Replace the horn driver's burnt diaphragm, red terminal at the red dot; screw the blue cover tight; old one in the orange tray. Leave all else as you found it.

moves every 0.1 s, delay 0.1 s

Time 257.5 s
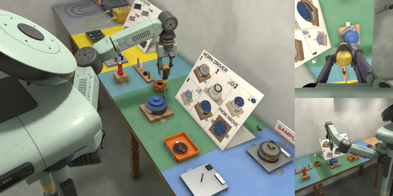C538 R522675521500600500408500461031e443642487

R501499500500441500500
R501500500500440500500
R501500501500439499500
R501499501500440499500e500494497
R501499501500440500500e501499500
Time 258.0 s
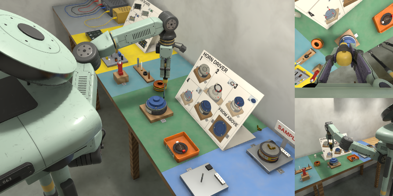C538 R523675521500600500494500400031e443635484

R501500501500440500500
R501500501500441500500e501500500
R500499501500440500500
R500500501500442500500e501502501
R499500501500441500500e500502501
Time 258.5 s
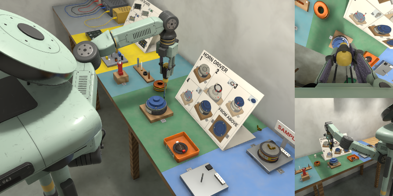C538 R523675522500600500587500451031e444634483

R499501501500441500500
R499499501500441500500e500500500
R498499501500441500500
R498500501500439500500e499503502
R498500500500439500500
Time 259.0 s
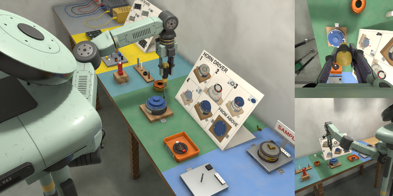C538 R523675522500600500583500556031e443634483

R499501499500443500500
R499502500500464500500e500497498
R500504500500492500500
R501505500499523500500
R501503500500547500500
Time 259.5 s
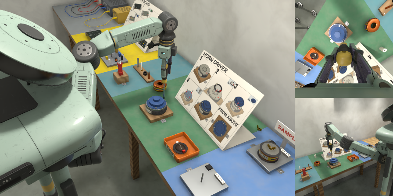C538 R522676522500600500537500593031e443634483

R502502500500558500500
R501502500500559500500
R501502500499561500500
R501502500499561500500e500507503
R501502499499559500500
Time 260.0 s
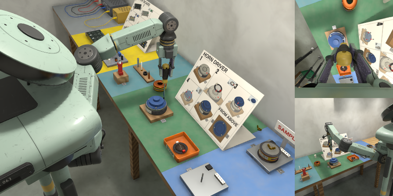C538 R523676522500600500599500511031e444639486

R501502499500559500500
R500502499500560500500
R500502499499561500500
R499502499499560500500
R499502499500560500500
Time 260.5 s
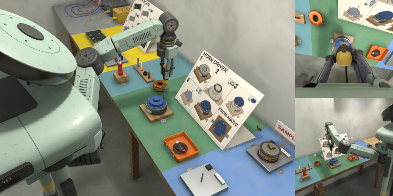C538 R523676521500600500554500416031e444643487

R499502499500560500500e498500500
R499502499500561500500
R499502499500560501500
R499502500500560501500e500500500
R498502501500561500500e498496499
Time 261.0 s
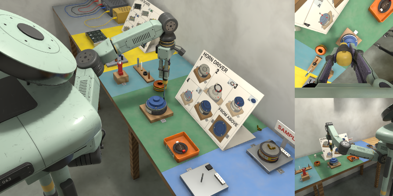C538 R523676521500600500448500414031e444645488

R498502501500561500500
R499502501500560500500e499501500
R499502501500559501500e500497499
R499502501500560500500
R499501501500556500500
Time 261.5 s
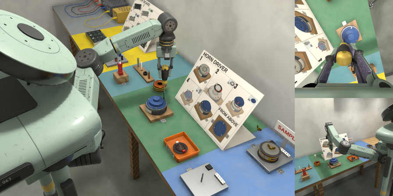C538 R522676521500600500400500510031e443644488

R499498501500536500500
R500495501500509500500
R500495500500477500500
R501497499500453500500
R501499499500443500500
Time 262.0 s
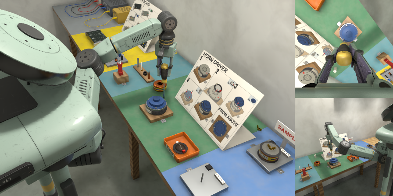C538 R522675521500600500404500526031e444645488

R501500499500441500500e498487495
R501500499500440500500
R501499500500441500500
R501500500500441500500e499495497
R501500500500441499500
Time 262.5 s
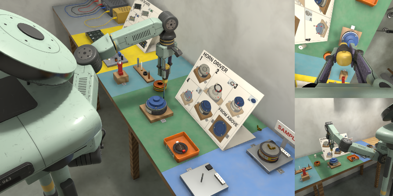C538 R523675521500600500433500425031e443639486

R501500500500440500500
R501499501500440500500
R502499501500441500500
R501500501500441500500e501497499
R500499501501440500500
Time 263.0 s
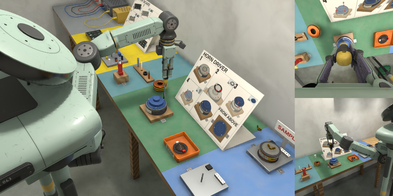C538 R523675521500600500539500408031e443634483

R500500502500442500500e500502501
R499499502500440500500e501504502
R499501501500440500500
R499500501500441500500e500499499
R499499501500440500500
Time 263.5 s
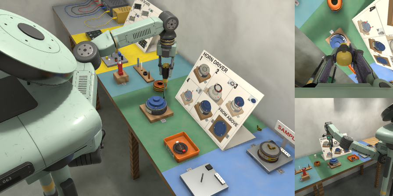C538 R523675522500600500600500494031e444634483

R499500501500441500500e500502501
R499499500500441500500e499503502
R498500500500439500500
R498500500500445500500e499500500
R499500499500465500500
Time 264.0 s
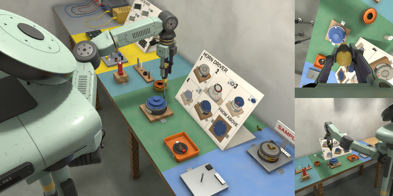C538 R522675522500600500559500581031e443634483

hold
hold
R500499500500500500500
R500500500
R500503500
R500505500500504500500
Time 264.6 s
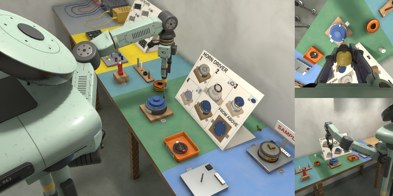C538 R522675522500600500531500595031e443634483

R501504501500524500500
R501502501500547500500
R502502500500559500500
R502502500500559500500
R501502499500559500500
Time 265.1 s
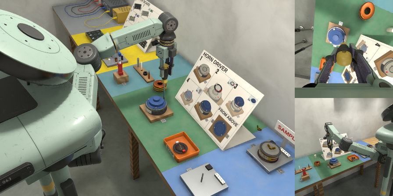C538 R523676522500600500579500562031e443638485

R501502499499559500500
R500502499499560500500e501515506
R500502499499561500500
R500502499499561500500
R500502499499560500500e500503501
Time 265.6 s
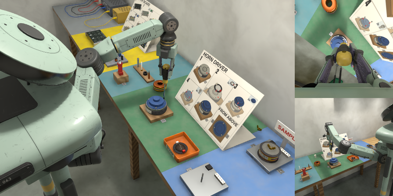C538 R523676522500600501590500457031e444644488

R500502499500559500500e498498499
R499502499500559500500
R499502499500561500500
R499502499500559500500e498497499
R499502499500559501500
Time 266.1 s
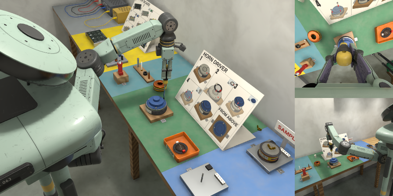C538 R523677521501600500500500400031e444646488

R499502500500559501500
R499502501500559501500e498498499
R498502501500559500500
R498502501500560500500
R499502501500559500500e499499500
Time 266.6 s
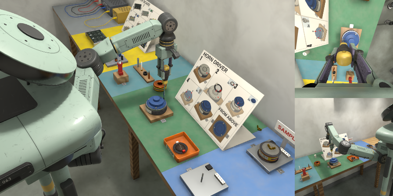C538 R522677521500600500410500456031e443645488

R499502501500559500500e498494498
R499501501500555500500
R500498501500535500500
R500495501500509500500
R500495499500477500500
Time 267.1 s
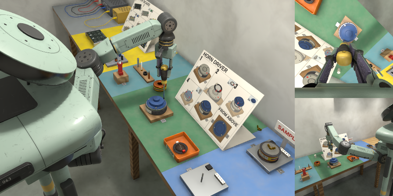C538 R522677521500600499413500549031e443645488

R501497498500453500500
R501499499500443500500
R501499499500440500500
R501500500500440500500
R501500500500441500500
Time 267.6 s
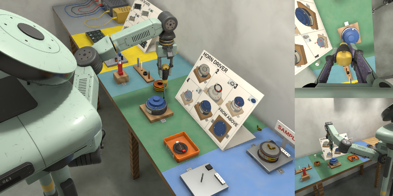C538 R522675521500600500404500472031e443641487

R501500500500440500500e500493497
R501499500500440500500
R502499501500441500500
R501499501500440500500
R501500501500440500500e500493496
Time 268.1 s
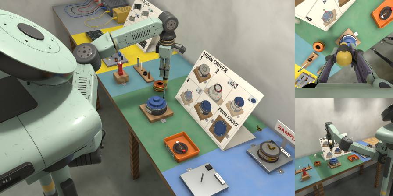C538 R523675521500600500482500402031e443636484

R501500501501440500500e500499499
R500500501500441500500
R500500501500441500500e501501501
R499499502500440500500
R499500502500441500500e501503502
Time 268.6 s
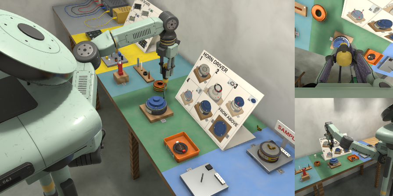C538 R523675522500600500582500442031e444634483

R499499501500441500500
R499500500500441500500e500498499
R499499500500439500500e500497499
R498500501500440500500e499504502
R498500501500440500500
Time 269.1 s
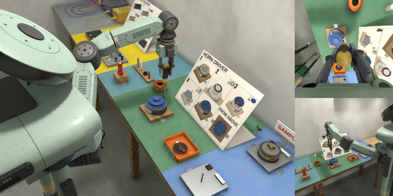C538 R523675522500600500588500547031e443634483

R499501500500444500500
R500502499500465500500
R500504499500492500500
R500505500500523500500
R501503501500547500500
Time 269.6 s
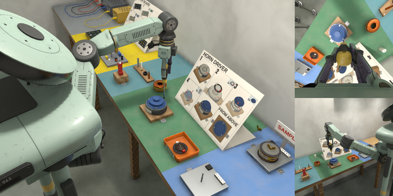C538 R522676522500600500533500594031e443632482

R502502500500558500500
R502502500500560500500
R501502500499560500500
R501502500499559500500
R501502499499561500500
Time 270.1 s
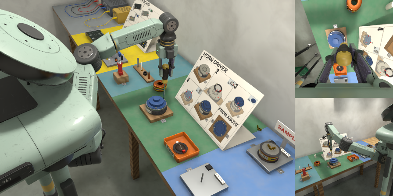C538 R523677522500600501597500524031e444638485

R500502499499560500500
R500502499499560500500
R500502498499560500500
R500502498500561500500
R499502499499560500500
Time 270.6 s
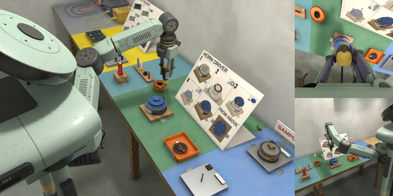C538 R523677521500600501563500422031e444644488

R499502499499559500500e500505502
R499502499500561500500
R499502499500561500500e499496499
R498502500500561501500e498494498
R498502500500561501500
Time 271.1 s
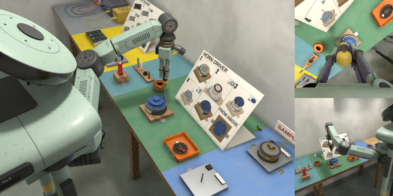C538 R523677521501600500458500409031e444645488

R498502501500561501500e499500500
R498502501500561501500e499497499
R498502501500559500500
R499502502500561500500
R500502502500555501500e500496498
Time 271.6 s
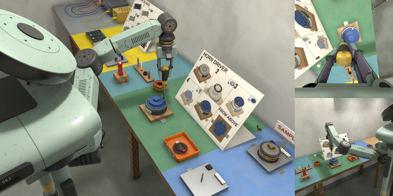C538 R522677521500600500400500500031e443645488

R500502501500534500500
R500502500500512500500
R500502501
R500502501500500500500
R500501500
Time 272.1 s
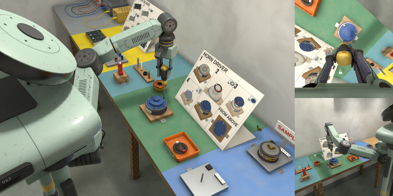C538 R522677521500600500414500551031e443644488

R500498500
R500495500500496500500
R500495499500475500500
R500497499501452500500
R501499499500441500500
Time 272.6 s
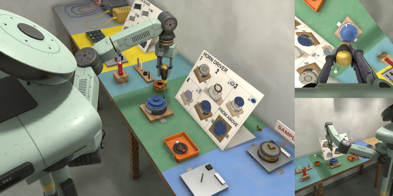C538 R522675521500600500404500528031e443643487

R502499499500440500500
R501500499500441500500e499486494
R501500500500441500500
R501499500500441499500
R502499500500441499500e501494497
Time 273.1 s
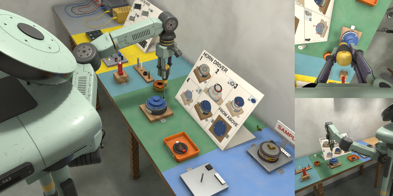C538 R522675521500600500433500425031e443636485

R502500501500441500500e502499499
R501500501500442500500
R501500501500441500500e501500500
R500499501500440500500
R500500502500440500500e501502502
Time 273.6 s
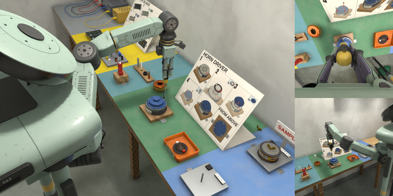C538 R523675521501600500538500407031e443634483

R500499502500441500500e501502502
R500500501500441500500
R499500501500439500500e501500500
R498500501500440500500
R498501501500440500500e500503502
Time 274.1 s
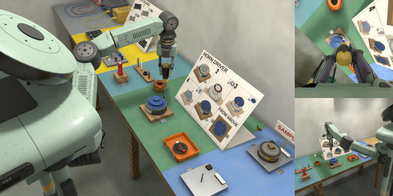C538 R523675522500600500600500494031e444634483

R499499500500441500500
R499500500500440500500e500502501
R498499500500440500500e500502501
R499501500500445500500
R500502500500465500500
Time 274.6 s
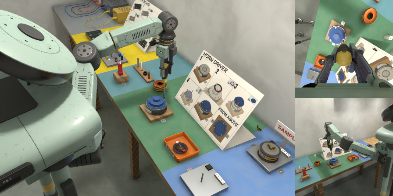C538 R522675522500600500550500586031e443635484

R500504500500490500500
R500504500500523500500
R501503500500547500500
R502502500500558500500
R502502500499560500500
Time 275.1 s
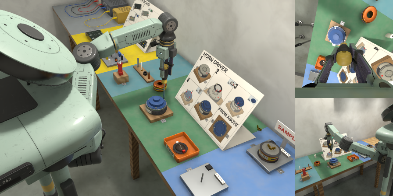C538 R522677522500600501570500571031e443636484

R501502500499560500500
R501502499499560500500
R501502499499559500500
R500502499499560500500
R500502499499561500500
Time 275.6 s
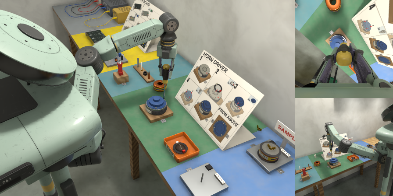C538 R523677522500600501595500468031e444641487

R500502499499560500500
R500502498500559500500
R499502498500561500500e499504502
R499502499499560500500e496496498
R499502500499560500500
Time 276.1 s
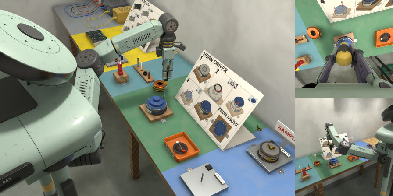C538 R523677521500600501512500401031e444645488

R499502499500561501500
R499502499500561501500e498499499
R498502500500561500500
R498502501499559500500
R498502501500560501500e499498499
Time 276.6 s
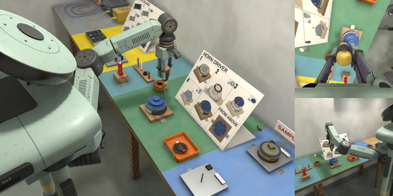C538 R522677521501600500416500446031e443645488

R499502501500560500500e498494498
R499502501500560500500
R499501502500555500500
R500498501500535500500
R500495500500510500500
